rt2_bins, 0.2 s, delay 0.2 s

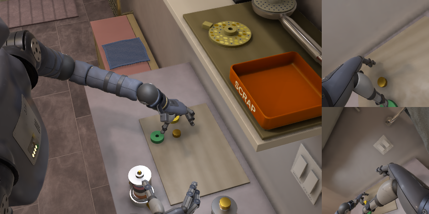R 428 -85 348, 9 99 -14, 99 -11 -12, 96, tips 15 -12 123, 21 106 124, 4 106 125, -13 107 122, -28 104 102. L 503 353 61, 0 0 -100, -96 -29 0, 96, tips 15 12 123, 23 -105 124, 6 -106 125, -10 -40 66, -22 -39 60. Camera 379 -590 1140, 5 70 -72, 100 -9 -2

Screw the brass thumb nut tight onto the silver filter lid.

0 128 128 128 128 128 128 0 128 128 128 128 128 128 128 128 128 128 128 128 128 128 128 127 129 125 128 128 128 69 128 121 128 128 134 128 128 133 128 128 128 128 128 128 128
